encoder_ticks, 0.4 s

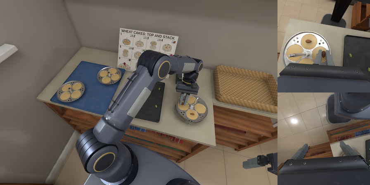R joints 8 -20 -3 126 -22 71 -4, 243 -315 266, 0 0 -100, 0 100 0, 110. L joints -21 69 -4 56 2 84 38, 503 -19 97, -45 -12 -88, -28 96 1, 13. Torso joints 515. Base. Head 27 54. Camera 38 32 739, 52 27 -81, 45 -89 0
2136,1823,2018,3483,1800,2859,2007,110,1814,2835,2000,2681,2068,3008,2485,13,515,0,0,2048,2355,2662

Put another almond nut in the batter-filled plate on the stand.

2136,1823,2018,3483,1800,2859,2007,110,1810,2866,2003,2641,2072,3014,2490,10,515,0,0,2048,2355,2662
